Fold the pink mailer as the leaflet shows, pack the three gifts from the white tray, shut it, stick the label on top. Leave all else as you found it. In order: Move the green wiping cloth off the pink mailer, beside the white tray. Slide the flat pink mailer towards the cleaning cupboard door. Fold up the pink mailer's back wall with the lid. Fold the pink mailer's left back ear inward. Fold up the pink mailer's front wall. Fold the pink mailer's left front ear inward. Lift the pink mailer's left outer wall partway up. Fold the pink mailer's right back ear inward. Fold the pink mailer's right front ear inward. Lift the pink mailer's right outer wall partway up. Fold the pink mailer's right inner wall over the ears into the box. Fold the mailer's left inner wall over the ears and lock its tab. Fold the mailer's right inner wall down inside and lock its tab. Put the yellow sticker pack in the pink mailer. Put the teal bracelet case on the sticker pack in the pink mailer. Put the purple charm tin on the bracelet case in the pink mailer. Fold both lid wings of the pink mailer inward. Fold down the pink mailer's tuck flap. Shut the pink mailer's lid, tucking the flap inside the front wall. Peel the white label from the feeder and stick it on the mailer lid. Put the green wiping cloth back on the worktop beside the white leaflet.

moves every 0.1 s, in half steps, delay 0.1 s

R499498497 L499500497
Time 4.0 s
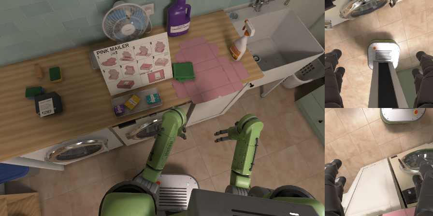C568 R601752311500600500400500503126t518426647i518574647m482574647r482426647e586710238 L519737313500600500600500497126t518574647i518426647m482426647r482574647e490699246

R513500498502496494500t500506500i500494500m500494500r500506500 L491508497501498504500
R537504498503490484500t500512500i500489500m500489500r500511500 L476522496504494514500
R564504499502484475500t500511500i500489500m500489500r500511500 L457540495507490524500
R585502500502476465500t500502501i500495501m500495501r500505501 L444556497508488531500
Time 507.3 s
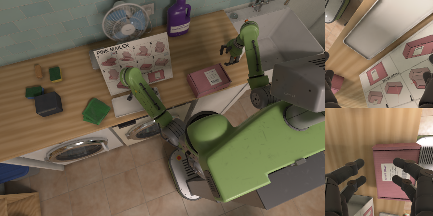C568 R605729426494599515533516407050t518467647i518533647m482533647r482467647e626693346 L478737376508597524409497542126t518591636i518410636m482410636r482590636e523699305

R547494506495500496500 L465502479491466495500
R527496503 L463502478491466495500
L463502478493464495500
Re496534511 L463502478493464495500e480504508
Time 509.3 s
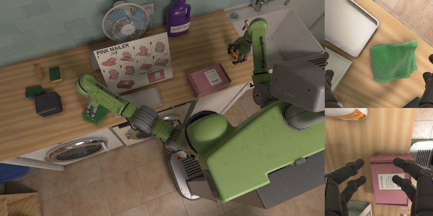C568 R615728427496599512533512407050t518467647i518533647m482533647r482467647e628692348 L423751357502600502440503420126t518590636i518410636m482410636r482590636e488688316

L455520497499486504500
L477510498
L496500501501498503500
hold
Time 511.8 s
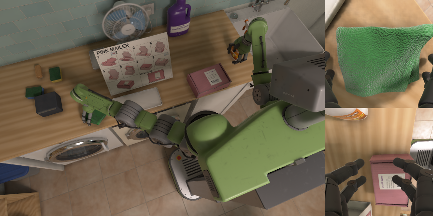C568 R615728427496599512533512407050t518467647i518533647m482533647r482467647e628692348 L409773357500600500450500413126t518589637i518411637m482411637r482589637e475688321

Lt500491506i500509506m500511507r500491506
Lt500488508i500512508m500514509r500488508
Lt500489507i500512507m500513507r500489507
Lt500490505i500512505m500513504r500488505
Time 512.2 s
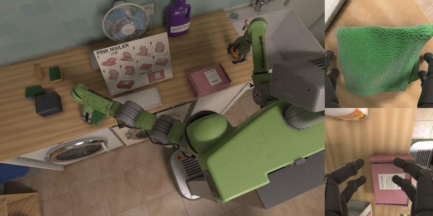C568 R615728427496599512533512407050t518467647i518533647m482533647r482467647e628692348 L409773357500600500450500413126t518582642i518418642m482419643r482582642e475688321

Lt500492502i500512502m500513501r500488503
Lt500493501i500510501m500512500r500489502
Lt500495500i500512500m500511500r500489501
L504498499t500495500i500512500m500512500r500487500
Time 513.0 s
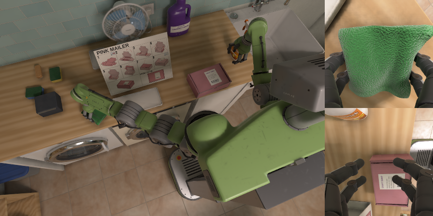C568 R615728428496599512533512407050t518467647i518533647m482533647r482467647e628692348 L409772357500600500450500413098t518561647i518447646m482449647r482556646e475688321

Lt500491500i500512500m500512500r500488500
Lt500491500i500512500m500512500r500488500
Lt500491500i500512500m500512500r500488500
Lt500490500i500512500m500512500r500488500
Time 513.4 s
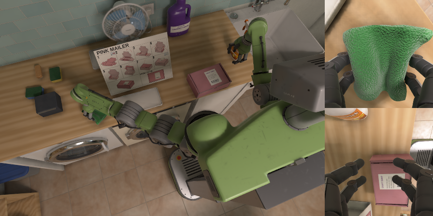C568 R615728427496599512533512407050t518467647i518533647m482533647r482467647e628692348 L409772357500600500450500413073t518550647i518461647m482462647r482542646e475688321

Lt500490500i500512500m500512500r500488500
Lt500489500i500512500m500512500r500488500
Lt500488500i500512500m500513500r500488500
Lt500488500i500507500m500506500r500488500
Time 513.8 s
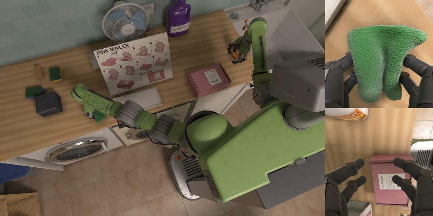C568 R615728427496599512533512407050t518467647i518533647m482533647r482467647e628692348 L409772357500600500450500413048t518538647i518474647m482474647r482529647e475688321

Lt500487499i500506499m500507499r500489499
Lt500486499i500506499m500507499r500493499
Lt500495498i500507498m500508497r500493497
Lt500490496i500519494m500521493r500481493
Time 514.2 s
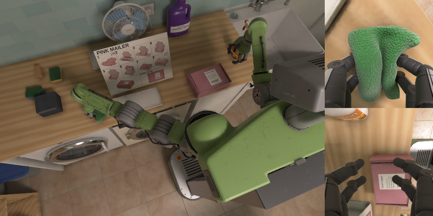C568 R615728427496599512533512407050t518467647i518533647m482533647r482467647e628692348 L409772357500600500450500413029t518525647i518479647m482477648r482523648e475688321

Lt500483493i500529488m500531487r500470488
Lt500481493i500529487m500532486r500469487
Lm500528487
Lt500484494
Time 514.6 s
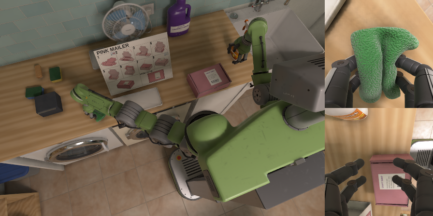C568 R615728428496599512533512407050t518467647i518533647m482533647r482467647e628692348 L409773357500600500450500413016t518520645i518488645m482485646r482518646e475688321

Lm500527487
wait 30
L503496499
L503488499
L503482497
L503478497
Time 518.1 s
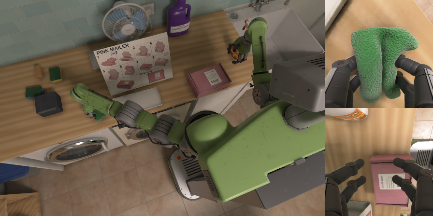C568 R615728428496599512533512407050t518467647i518533647m482533647r482467647e628692348 L409771357500600500450500413015t518519645i518488645m482485646r482517646e475688321

L505474498
L506468500e509504499
L507464498e509502499
L507460498
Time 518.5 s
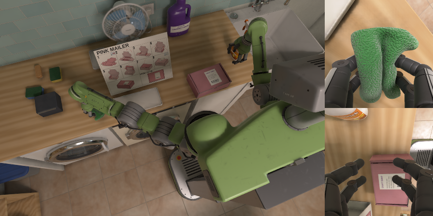C568 R615728427496599512533512407050t518467647i518533647m482533647r482467647e628692348 L410766357500600500450500413015t518519645i518488645m482485646r482517646e476689320

L507456498
L508458496
L508458496
L507460498
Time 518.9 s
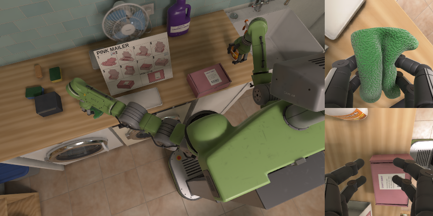C568 R615728427496599512533512407050t518467647i518533647m482533647r482467647e628692348 L411757356500600500450500413015t518519645i518488645m482485646r482517646e478688319

L507466498
L504478499
hold
hold
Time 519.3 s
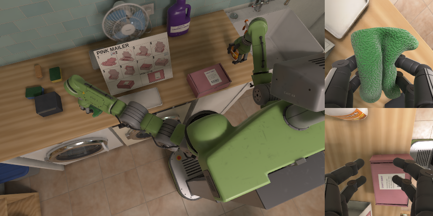C568 R615728427496599512533512407050t518467647i518533647m482533647r482467647e628692348 L411751357500600500450500413015t518519645i518488645m482485646r482517646e479685319

L527492501500498500500
L555486507500494500500
L581480510499490502500
L599476514500488500500
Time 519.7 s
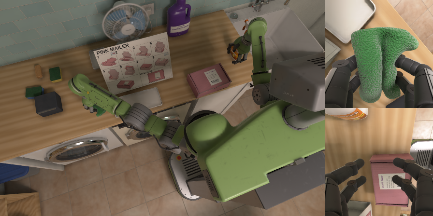C568 R614728428496599512533512407050t518467647i518533647m482533647r482467647e628692348 L418750358500600500453500412015t518519645i518488645m482485646r482517646e484688318

L609476515500486500500
L609478517501486498500
L607482521499486497500
L607486527499484497500
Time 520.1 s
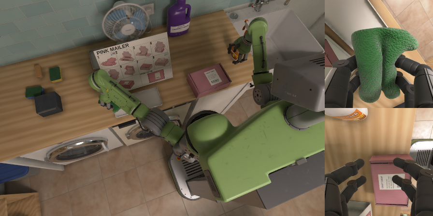C568 R615728427496599512533512407050t518467647i518533647m482533647r482467647e628692348 L441745361499600501461500408015t518519645i518488645m482485646r482517646e501692314

L606492531499482497500
L607494533499482497500
L606496535501482498500
L606496535501482498500
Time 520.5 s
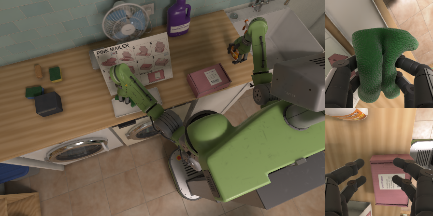C568 R615728428496599511533512407050t518467647i518533647m482533647r482467647e628692348 L464743368499600500473500404014t518519645i518489645m482485646r482516646e515691312

L606496535501480498500
L606496535501480498500
L604498535501482498500m500527487
L604498535501482498500
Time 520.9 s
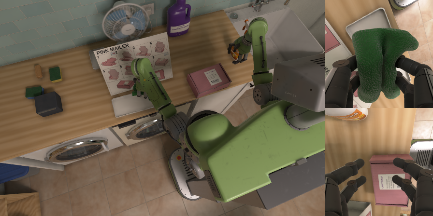C568 R615728428496599512533512407050t518467647i518533647m482533647r482467647e628692348 L487743376499600500485500401013t518519645i518489645m482485646r482516646e525692310

L606498535501482498500m500527487
L604496535499482497500t501484494r500473487
L604498535499480497500
L604498537501480498500
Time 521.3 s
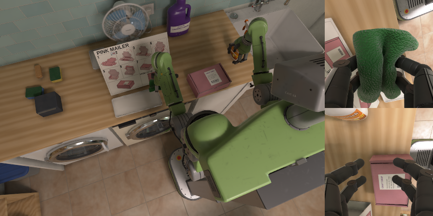C568 R615728428496599512533512407050t518467647i518533647m482533647r482467647e628692348 L509742384499600500497500400013t518518645i518490644m482486645r482516645e531693311

L600496542501482498500i500523489m500527487
L596496547501484498500
L587498560503484499500
L576500573503486499500
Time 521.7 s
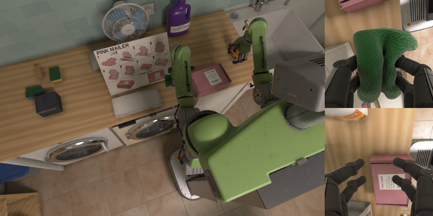C568 R615728428496599512533512407050t518467647i518533647m482533647r482467647e628692348 L531742394499600500509500400012t518518645i518490644m482486645r482516645e537691317

L560500587501488498500
L547500595501490498500
L539500601503492499500
L532502600503492499500r500473488
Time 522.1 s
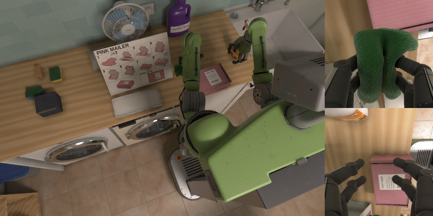C568 R615728428496599512533512407050t518467647i518533647m482533647r482467647e628692348 L544743414500600499517499401011t518518645i518491644m482487645r482516645e541686334

L522508588
L514518575504496499500
L500534555504496499500
L486544540
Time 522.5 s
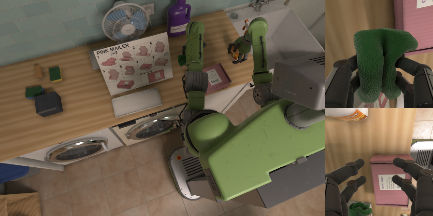C568 R615728428496599512533512407050t518467647i518533647m482533647r482467647e628692348 L549746432500600499520499402011t518518645i518491644m482486645r482515645e544678354

L480544527
L483538519
L488522511
hold
